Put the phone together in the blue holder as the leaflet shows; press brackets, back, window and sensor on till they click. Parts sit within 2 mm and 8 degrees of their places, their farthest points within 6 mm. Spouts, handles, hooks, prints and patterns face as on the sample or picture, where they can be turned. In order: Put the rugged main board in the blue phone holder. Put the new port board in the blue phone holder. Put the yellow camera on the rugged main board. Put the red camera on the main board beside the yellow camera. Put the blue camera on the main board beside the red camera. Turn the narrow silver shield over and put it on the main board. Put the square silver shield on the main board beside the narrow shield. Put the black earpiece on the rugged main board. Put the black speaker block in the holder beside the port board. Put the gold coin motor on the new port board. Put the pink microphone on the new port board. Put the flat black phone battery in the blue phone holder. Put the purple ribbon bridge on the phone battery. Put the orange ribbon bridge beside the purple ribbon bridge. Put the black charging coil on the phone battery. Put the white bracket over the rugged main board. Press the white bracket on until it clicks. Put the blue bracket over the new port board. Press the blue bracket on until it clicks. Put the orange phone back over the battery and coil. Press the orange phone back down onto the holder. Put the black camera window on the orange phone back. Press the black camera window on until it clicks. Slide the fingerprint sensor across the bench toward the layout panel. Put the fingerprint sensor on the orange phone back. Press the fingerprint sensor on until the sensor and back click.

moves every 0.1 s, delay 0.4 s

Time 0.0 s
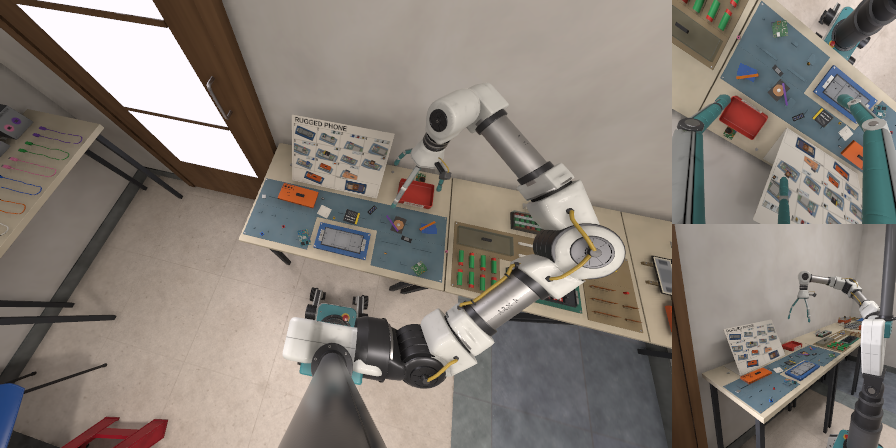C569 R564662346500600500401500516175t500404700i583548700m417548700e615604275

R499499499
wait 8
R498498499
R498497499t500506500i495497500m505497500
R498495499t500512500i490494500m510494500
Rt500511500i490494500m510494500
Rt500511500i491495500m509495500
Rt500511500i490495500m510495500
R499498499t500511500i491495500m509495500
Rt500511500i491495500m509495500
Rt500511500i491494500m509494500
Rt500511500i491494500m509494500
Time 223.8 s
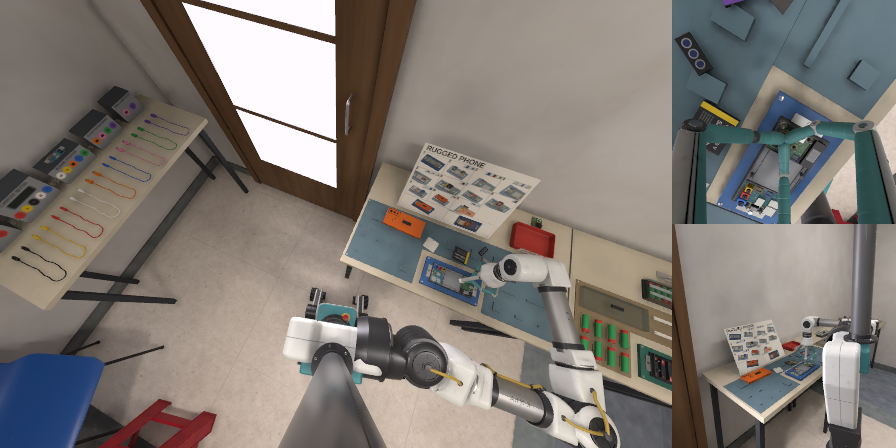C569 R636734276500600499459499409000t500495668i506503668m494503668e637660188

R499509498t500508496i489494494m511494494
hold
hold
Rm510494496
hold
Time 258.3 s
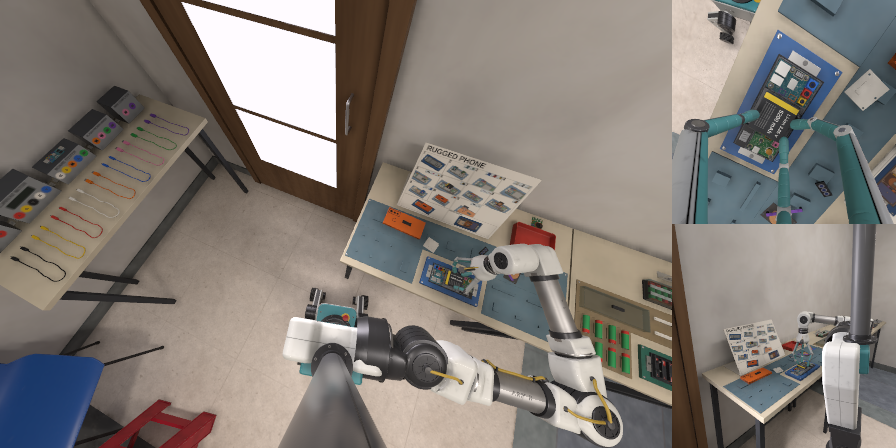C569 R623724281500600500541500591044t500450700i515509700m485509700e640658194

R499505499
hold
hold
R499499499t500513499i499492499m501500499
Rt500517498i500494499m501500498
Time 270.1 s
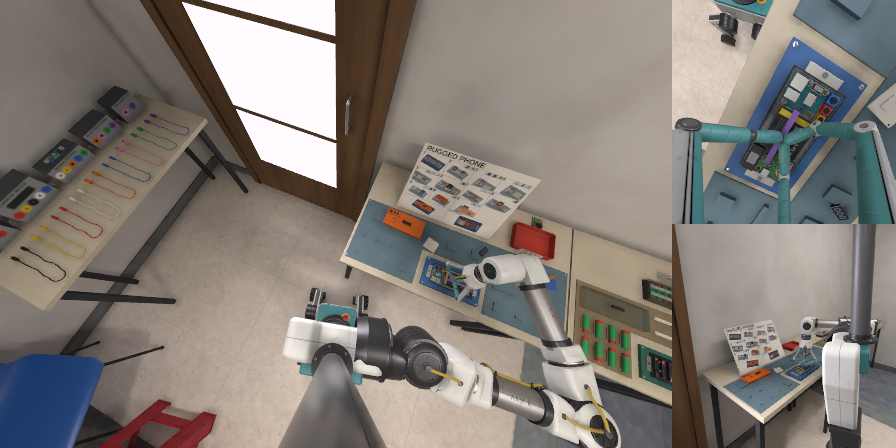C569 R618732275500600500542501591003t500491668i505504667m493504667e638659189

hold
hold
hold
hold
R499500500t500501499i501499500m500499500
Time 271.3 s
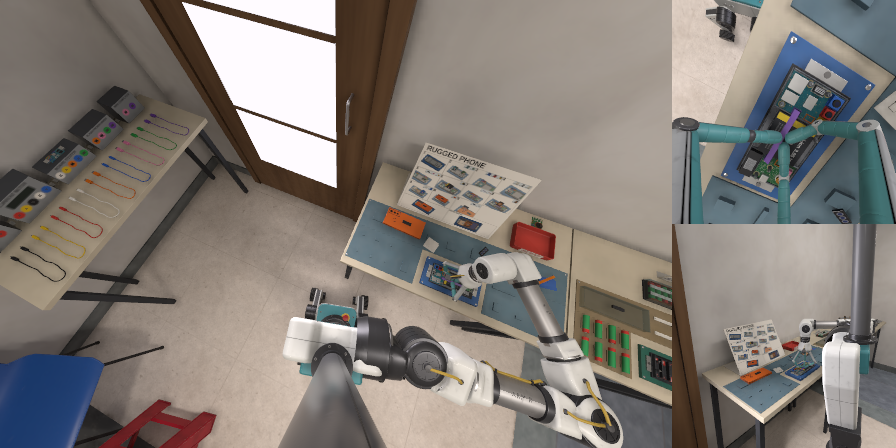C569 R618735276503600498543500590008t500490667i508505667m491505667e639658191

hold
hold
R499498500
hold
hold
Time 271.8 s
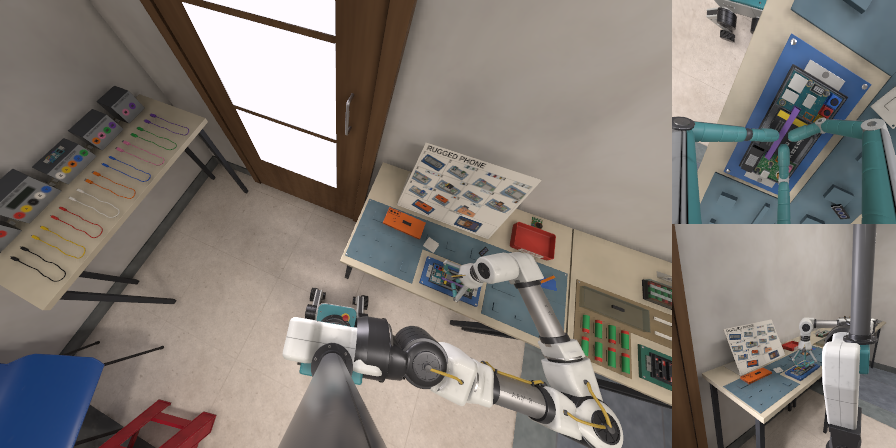C569 R618733276503600498543500590014t500486668i511507667m489506668e639658191

R499499498500500501500t500505500i496497500m505498500
R499499497501500502500
R499499496501500503500t500505500i496498500m505497500
R499499496501500503500t500505500i496498500m504497500
R499501497501500502500t500505500i496498500m504497500
R499504498i496498500
R499507498t500503498i496498498m504497497
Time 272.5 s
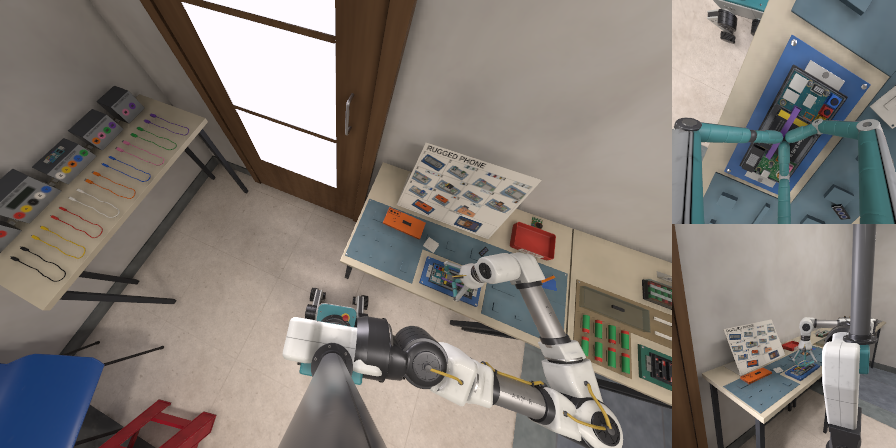C569 R618733275502600499543500590004t500492668i508504667m493504668e638658190

R499509499t500504497m505497496
R499510499m505497497
R498510499
R499509499t500505498i493496497m507495496
R499509499t500508497i490494495m511493495
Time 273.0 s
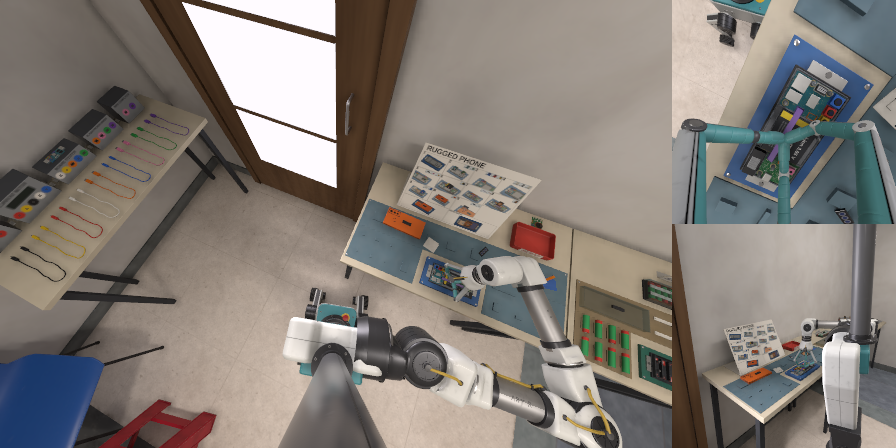C569 R618734275500600500543500590000t500495668i505503668m495503668e638659188

Rt500508497m511493495
hold
hold
R499500499t500505498i492494496m509494496
R499493499t500498500i499498499m502498499e498504499
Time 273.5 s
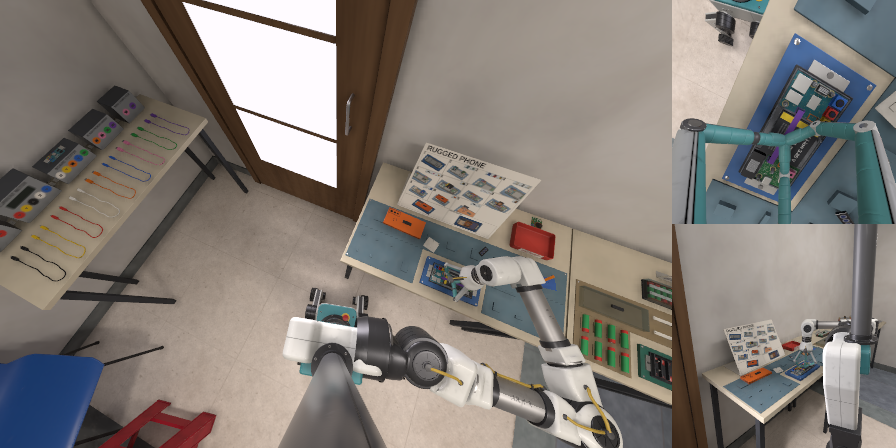C569 R619736275500600500543500590000t500497665i505504666m495504666e638659189

R500484499499503500500t500491502i506503501m494503501
R502477499500508500500t500489502i509505501m491505501
R506476499500519500500
R511481500500530501500
R518488500500538501500m499500500e497503494
R522494500500543501500e497504494
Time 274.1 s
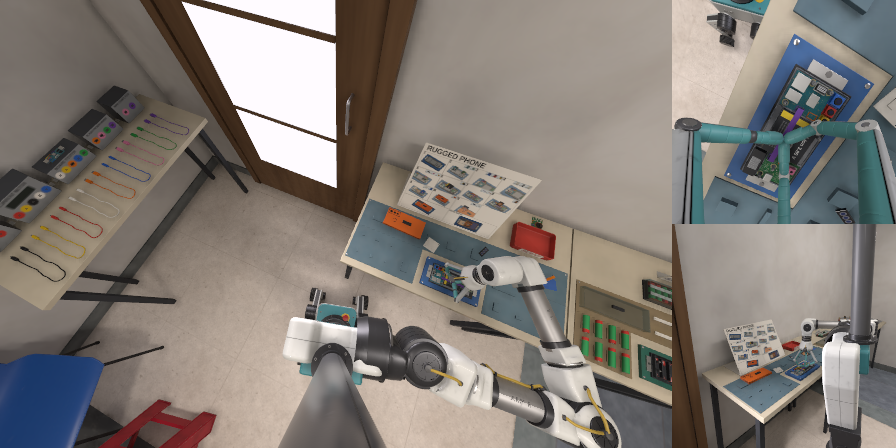C569 R618733275500600500544500590006t500490667i508505666m492505667e638659188

R525497500500545501500e497505494
R526498500499546501500e498503495
R526499500499545501500e499501496
R526499500499545500500e498503496
R526499500499546500500
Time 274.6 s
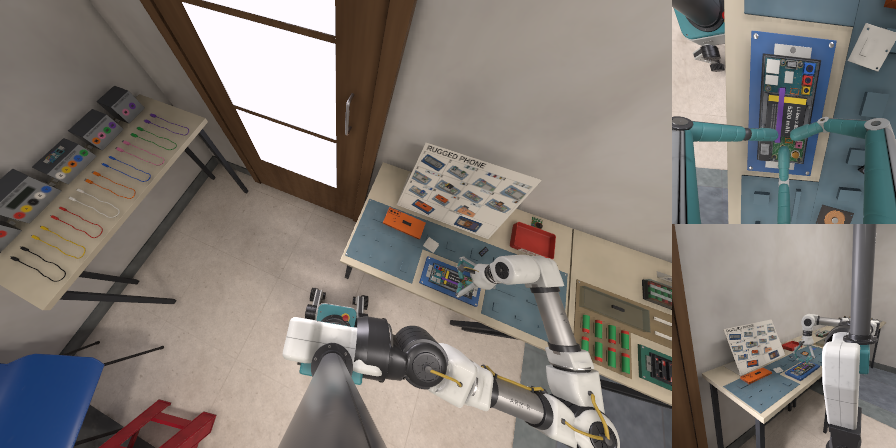C569 R624728275498600500579501562018t500485668i514508667m486508667e637660187

R527498500499546500500
R526499499499546501500
R526499500499546501500e500501500
R526499500499546501500e500502500
R526499500499545500500e501501503
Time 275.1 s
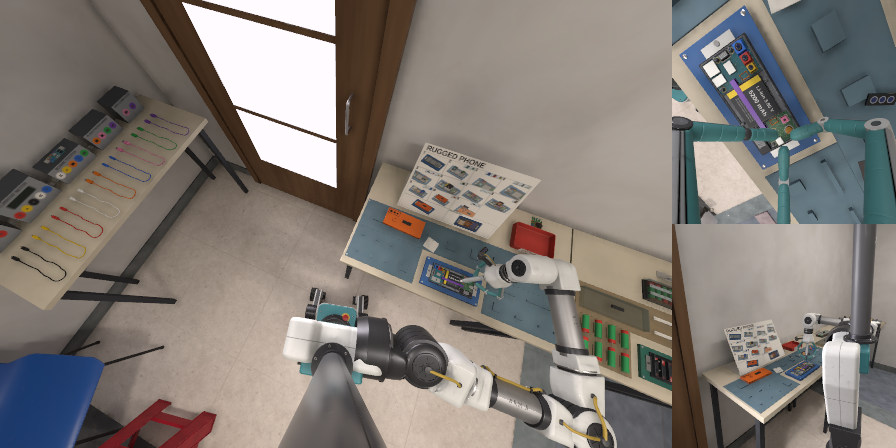C569 R635728275497600500600503503018t500485668i514508667m486508667e636661186

R526498500498545500500e501501502
R526499499498545501500e502499505
R526499500498546501500e502500505
R527499500498546501500e502499504
R526498500498546501500e503498507
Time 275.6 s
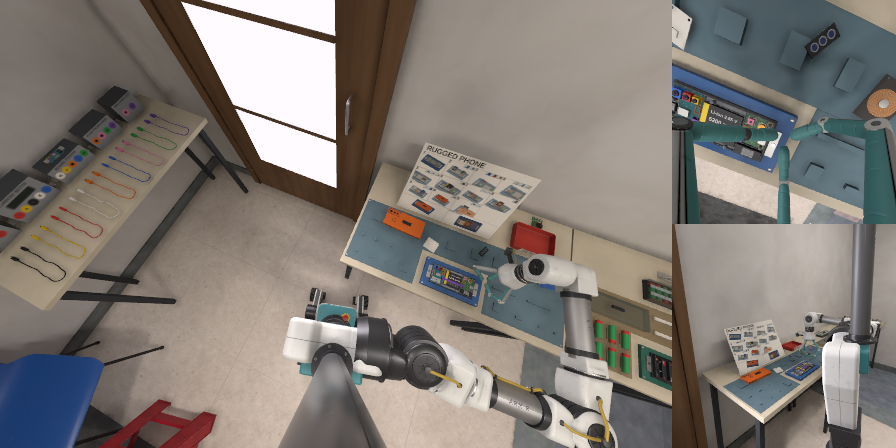C569 R646728275496600501582504443018t500485668i514508667m486508667e636661186

R526498500498546501500e503497507
R526498500498546501500e503497507
R526499500498546500500e503498508
R526499499497545500500e503499508
R526499499497545501500e504499511
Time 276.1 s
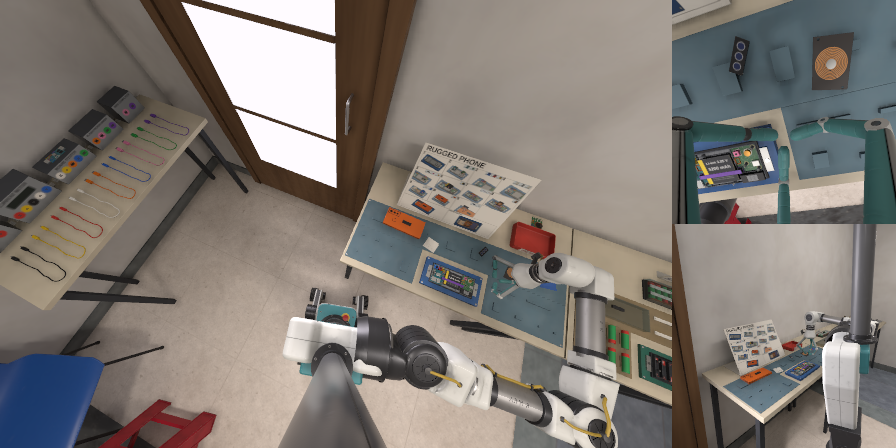C569 R657728275494600501531503405018t500485668i514508667m486508667e637660188

R526498499497546501500
R526498500497546501500
R526498500497546501500
R526499500497546501500
R526499500496545501500e504496515
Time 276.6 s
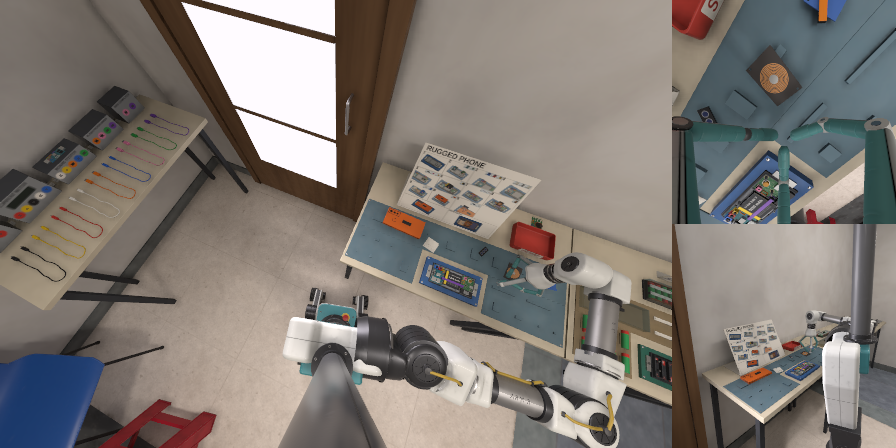C569 R668728275493600501469499405018t500485668i514508667m486508667e638660191

R526499500496545501500e505497517
R526498500496545501500e505497518
R526498499496546501500
R526498500496546501500
R526498500496546501500
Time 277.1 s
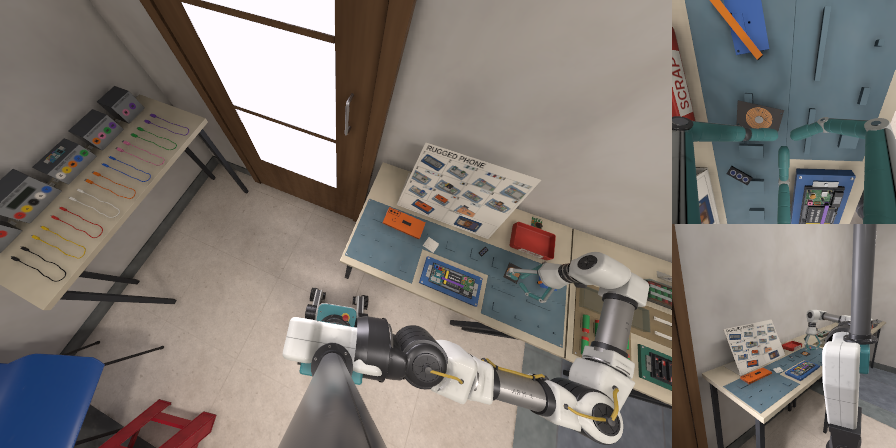C569 R679728276492600502418494442018t500485668i514508667m486508667e640658196

R526498500496545501500
R526498499496545501500
R525498499496545501500
R526498500496546501500
R526499500495546501500
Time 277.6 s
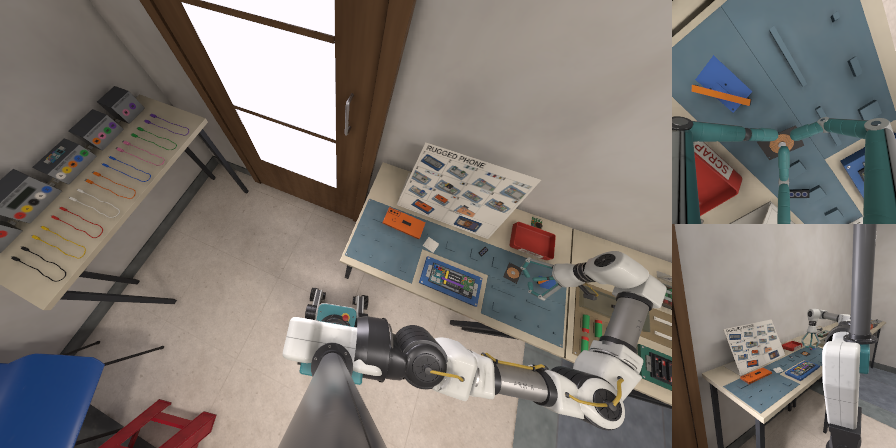C569 R690728276490600501401490503018t500485668i514508667m486508667e642656202

R526498500495546501500
R525498500495545502500
R524498500495543501500
R520500500496538501500
R514502499497531500500
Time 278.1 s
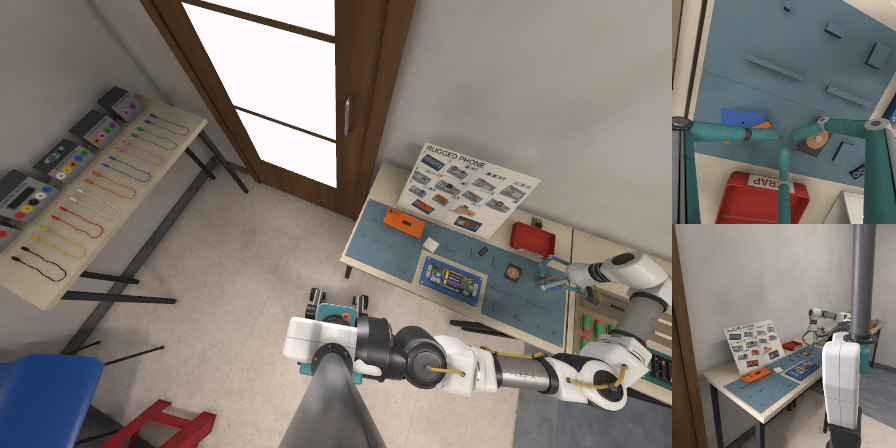C569 R701728276489599502422490562018t500485668i514508667m486508667e643653210

R508506499498520500500
R502510498
R499508499
hold
hold
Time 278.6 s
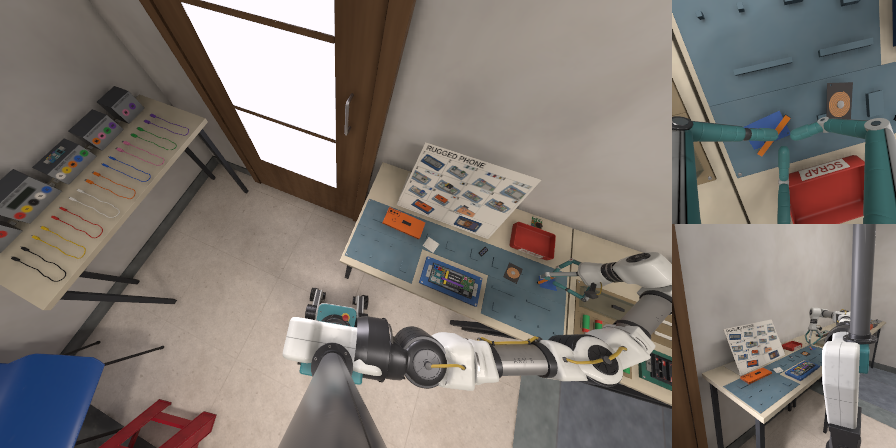C569 R710729276488599502465494593018t500485668i514508667m486508667e644651221

hold
hold
hold
hold
R496503499
R495507499
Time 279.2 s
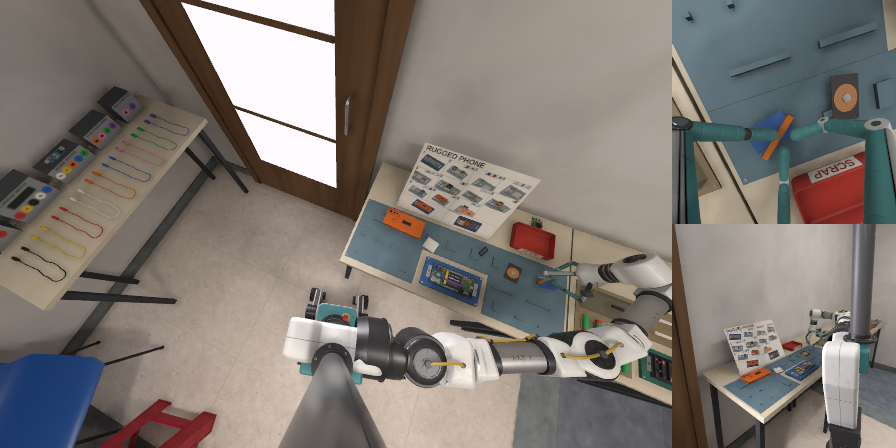C569 R710732276488599502470494595018t500485668i514508667m486508667e644652223

R494511499
R494512500
R494512500
R495510500
R496506499501500500500
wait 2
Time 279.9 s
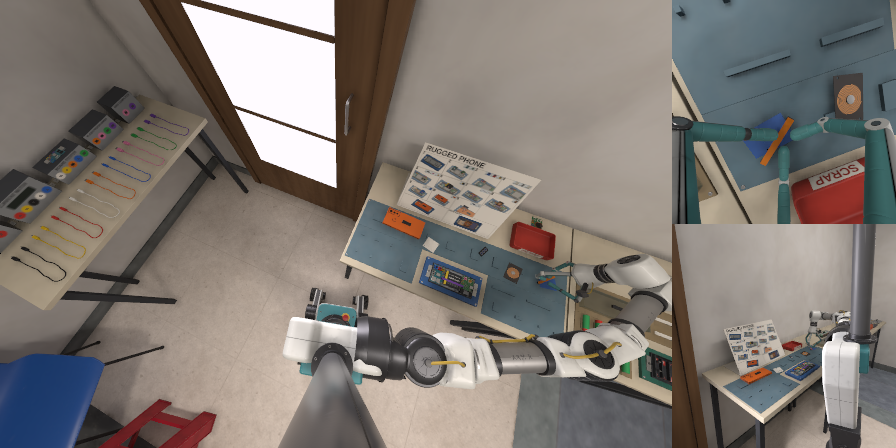C569 R710735276488599502470494595018t500485668i514508667m486508667e644653223

hold
hold
hold
hold
R496497498
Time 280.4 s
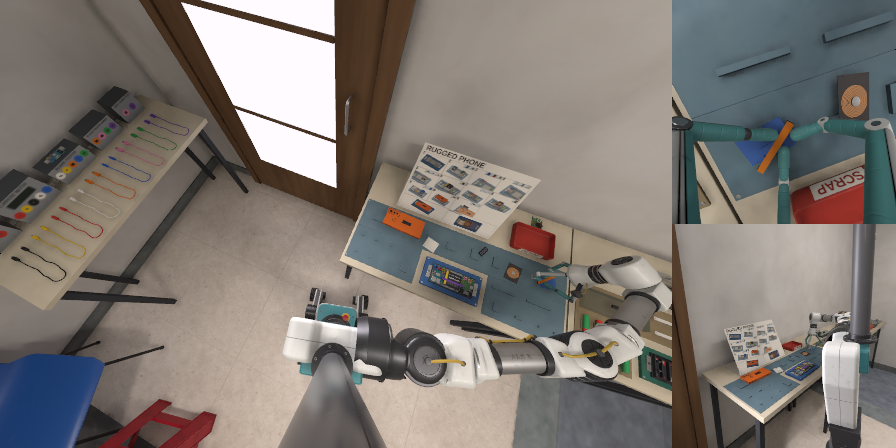C569 R709738276488599503470494595018t500485668i514508667m486508667e644653222

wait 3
R496498499
hold
hold
Rt500505500i496498500m504498500
hold
Rt500505500i496498500m504498500
